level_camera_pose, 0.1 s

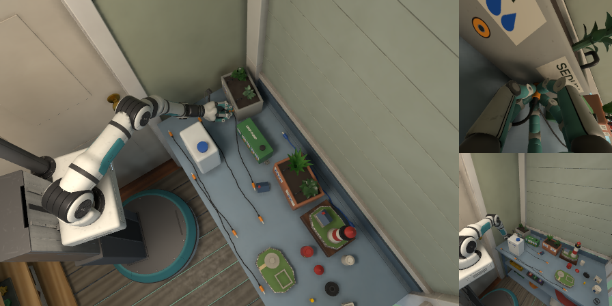R -54 1428 708, 88 44 18, 23 -6 -97, 7, tips 0 -12 146, 16 -5 143, 4 11 145, -8 7 144, -9 -5 144. Base. Camera 1474, -4 95 32, 100 4 0
R486857427588544518523494403007t500500500i500500500m500500500r500500500l500500500 B500500500

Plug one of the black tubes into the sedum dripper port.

R485858426588544517522494403008t500519487i480506487m487477480r516483482l523510482
